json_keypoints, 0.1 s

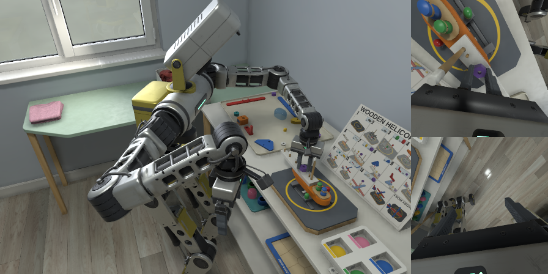R 331 -400 340, 0 0 -100, 0 -100 0, 110. L 486 105 112, 0 0 -100, -98 19 0, 25. Base. Camera 476 -904 917, -30 77 -57, 94 34 -4
{"right": {"points": [330.9, -399.6, 460.1, 330.9, -334.6, 340.1, 330.8, -464.6, 340.0]}, "left": {"points": [486.3, 105.4, 231.6, 463.9, 109.5, 111.6, 508.4, 100.9, 111.5]}, "base": [0.0, 0.0, 0.000]}

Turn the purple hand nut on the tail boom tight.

{"right": {"points": [330.9, -399.6, 460.0, 330.9, -334.5, 340.0, 330.9, -464.5, 340.0]}, "left": {"points": [487.3, 105.2, 231.6, 459.0, 112.8, 111.6, 515.3, 97.3, 111.5]}}
